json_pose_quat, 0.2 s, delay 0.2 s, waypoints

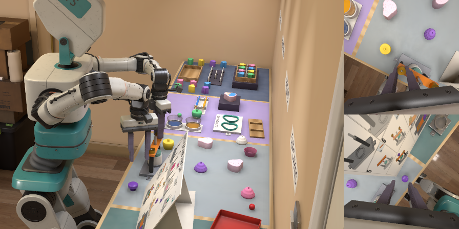R 353 -160 148, 0 0 -100, -96 -30 0, 46. L 415 91 120, 0 0 -100, 47 -88 0, 27. Base. Camera 475 -1741 1049, 0 91 -42, 100 2 4
{"right": {"position": [0.353, -0.160, 0.148], "rotation": [0.001, -0.805, 0.593, 0.000], "gripper": 0.046}, "left": {"position": [0.415, 0.091, 0.120], "rotation": [0.001, -0.970, -0.244, -0.001], "gripper": 0.027}, "base": [0.000, 0.000, 0.000]}

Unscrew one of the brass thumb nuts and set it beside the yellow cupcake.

{"left": {"rotation": [0.001, -0.760, -0.650, 0.000], "gripper": 0.000}}
